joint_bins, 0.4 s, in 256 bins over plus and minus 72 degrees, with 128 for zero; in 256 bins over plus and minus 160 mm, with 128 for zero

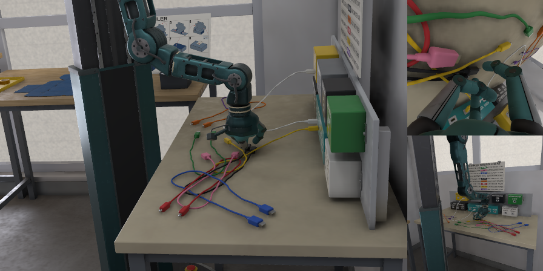R joints -41 2 76 0 -78 -96, 232 258 17, -47 44 -77, -56 52 64, 37, tips 0 29 106, 22 13 152, -22 13 152. Torso joints 834. Base. Camera 1424 -544 554, -83 46 -33, 51 86 -7

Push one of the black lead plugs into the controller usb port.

132 129 123 128 131 124 64 128 128 128 128 128 128 129 128 129 128 128 128 128
